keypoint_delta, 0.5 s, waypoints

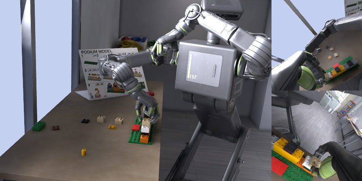R 74 465 1215, 1 100 1, 100 -1 -9, 26, tips 15 26 124, 24 68 125, 6 68 125, -10 42 56, -22 42 51. L 133 227 1274, 0 100 0, 100 0 -9, 43, tips 15 -18 124, 24 -75 125, 6 -75 125, -10 -41 66, -21 -39 60. Base. Camera 1293, 2 27 96, 100 -6 0

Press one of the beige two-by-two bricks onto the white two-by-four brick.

R499514500516500499486501502t502525492i499488497m499488495r500500500l501499501 L500500500505500500496500501t500500500i500500500m500500500l500500500 B500500500
